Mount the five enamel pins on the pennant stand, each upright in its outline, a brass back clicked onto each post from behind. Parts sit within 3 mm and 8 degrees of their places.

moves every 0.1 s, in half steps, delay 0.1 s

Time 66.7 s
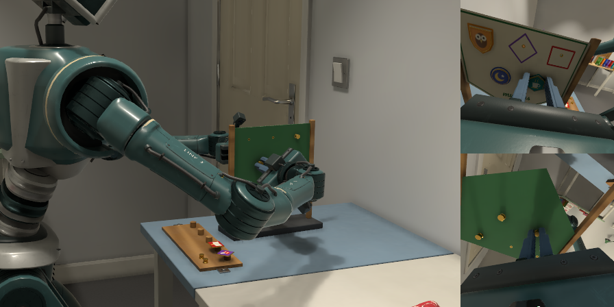C511 R519585653456499590431565467010e508582536 L518585652543500410410500457031e419585706

R490500509 L501498487
R487500512500498500500 L503498482498502499500
R486498514 L504498478498504499500
R483498515 L504498478
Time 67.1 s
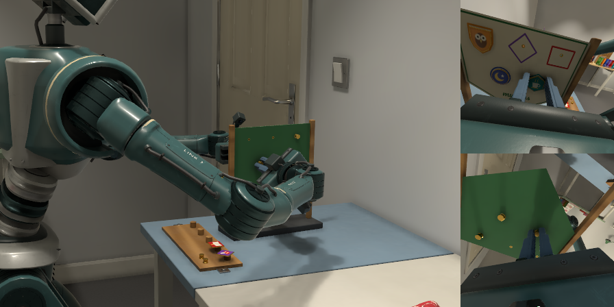C511 R519585652456499590431565467010e508582536 L518585652543500410410500457031e419585706

L502498477
hold
hold
L504498478
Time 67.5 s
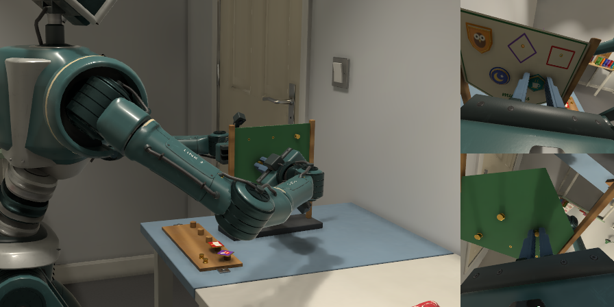C511 R519585652456499590431565467010e507582536 L518585652543500410410500457031e419585706

hold
hold
hold
hold
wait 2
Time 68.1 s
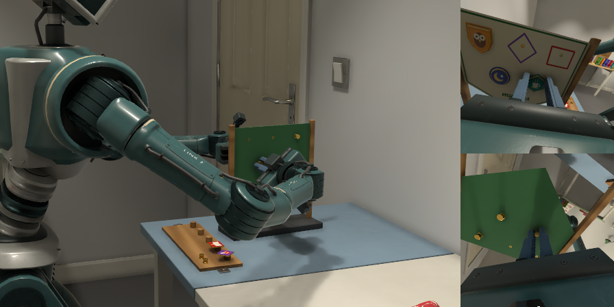C511 R519585652456499590431565467010e507582536 L518585652543500410410500457031e419585706

hold
hold
hold
hold
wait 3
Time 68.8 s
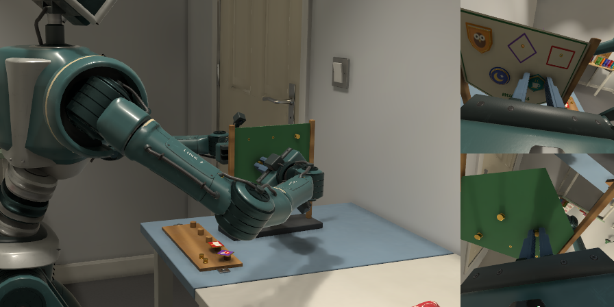C511 R519585652456499590431565467010e507582536 L518585652543500410410500457031e419585706

hold
hold
R489500513 L504498484
R493500508 L502498490
R496500505500500500500 L502500494500500500500
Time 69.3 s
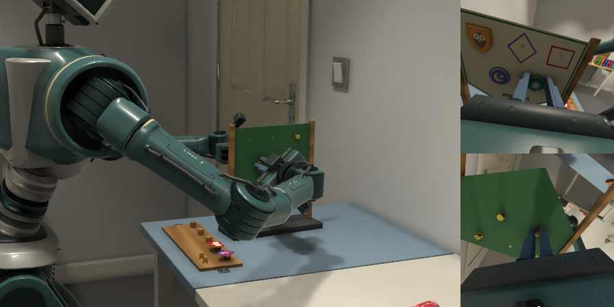C511 R519585652456499590431565467010e507582536 L518585652543500410410500457031e419585706

R497500501500500500511 L501500498500498500512
hold
L500500500
hold
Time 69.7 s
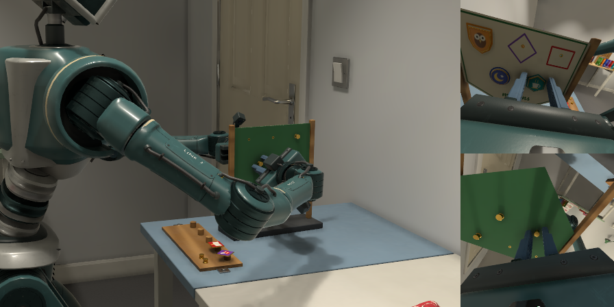C511 R518585653455499590431565467021e507582536 L518585652543500410410500457043e419585706

R503500499
hold
L497500501499500502500
R501500498 L487502510502500507500
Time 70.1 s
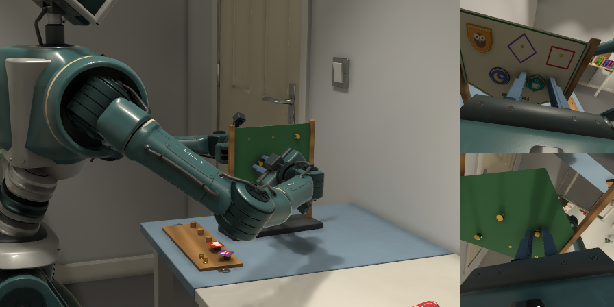C511 R519585652456499590431565467021e507582536 L517585652543500410410500457043e419585706

R502500494 L476502523503498514500e473480526
R506500485 L456504536505496526500e451464543
R512500475 L436506544508494540505
R514500469 L420506546513492548500
